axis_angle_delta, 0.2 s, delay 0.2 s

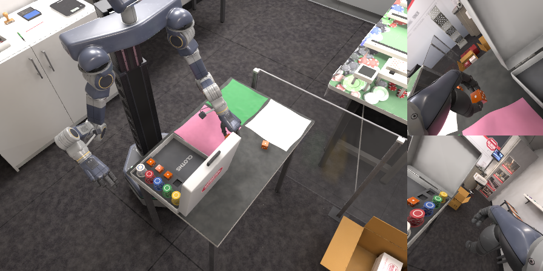R 404 -403 182, 25 5 -97, 95 17 26, 45, tips 15 16 125, 24 77 126, 7 77 126, -10 40 66, -21 39 59. L 498 151 106, 1 0 -100, -98 -17 -1, 25, tips 15 -26 124, 24 -66 126, 6 -67 125, -10 -42 56, -22 -41 52. Base. Camera 1118 -474 1284, -48 37 -80, 63 78 -2

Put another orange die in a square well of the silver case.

right position: 0.0 0.0 0.0; gripper: 4.6; thumb: 0.0 0.0 0.0; index: 0.0 0.0 0.0; middle: 0.0 0.0 0.0; ring: 0.0 0.0 0.0; little: 0.0 0.0 0.0
left position: -1.9 -8.9 0.4; rotation: 0.57 0.29 0.77 0.9; gripper: 1.0; thumb: 0.2 -1.6 -0.4; index: -0.1 0.8 -0.3; middle: 0.0 0.7 -0.2; ring: 0.0 0.0 0.0; little: 0.1 0.0 0.0
base: 0.0 0.0 0.0
